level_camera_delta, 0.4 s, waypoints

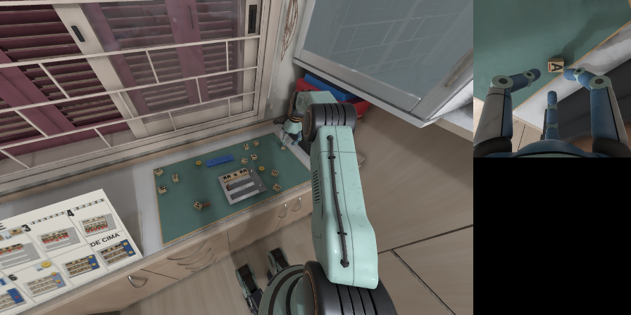R 288 613 655, 0 100 -1, 75 1 66, 44, tips 0 -30 147, 26 15 147, -25 15 147. Base. Camera 685, 0 75 66, 100 0 0

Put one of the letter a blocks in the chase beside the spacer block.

R505507506501501500501i500500500m500500500
